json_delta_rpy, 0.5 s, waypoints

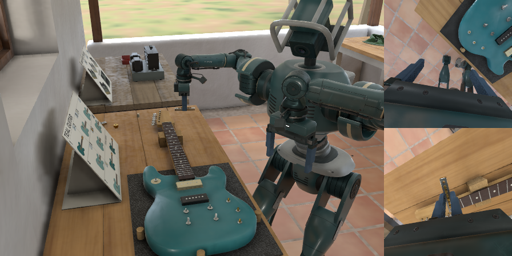R 136 -532 127, 1 0 -100, 67 74 0, 13. L 378 176 246, 0 0 -100, 0 -100 0, 110. Base. Camera 1144 660 745, -60 -68 -42, -75 67 -2

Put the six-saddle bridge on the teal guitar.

{"right": {"position": {"x": 119.6, "y": 157.6, "z": -0.8}, "rotation": {"roll": 0.5, "pitch": 0.0, "yaw": 3.5}, "grip": 0.00}, "left": {"position": {"x": -0.2, "y": 0.1, "z": -0.9}, "rotation": {"roll": 0.0, "pitch": 0.1, "yaw": 0.0}}, "base": {"forward": -0.1, "left": -0.1, "turn_left": 0.0}}
